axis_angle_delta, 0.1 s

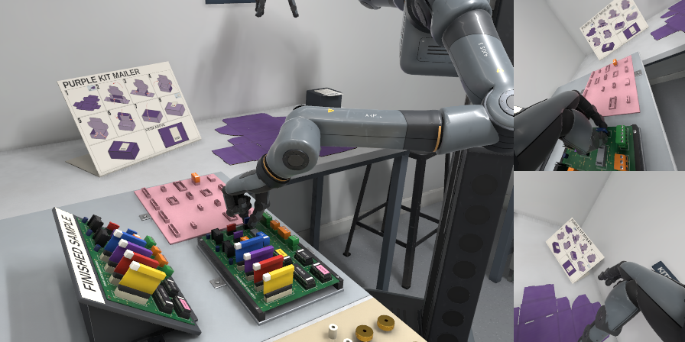R 508 -196 1239, 0 0 -100, 100 0 0, 96, tips 17 -13 122, 29 106 123, 6 107 125, -18 107 121. L 392 493 894, 4 -6 -100, -97 22 -5, 0, tips 15 -36 123, 24 -54 125, 6 -45 63, -14 -43 56. Base. Camera 159 1225 1342, 26 -88 -41, -96 -28 0

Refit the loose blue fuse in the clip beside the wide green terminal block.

right position: 0.0 0.0 0.0
left position: 0.0 0.0 0.0; gripper: 0.8; thumb: 0.2 0.8 0.0; index: 0.1 -0.8 -0.1; middle: 0.0 0.0 0.6; ring: 0.0 0.2 0.6
base: 0.0 0.0 0.0
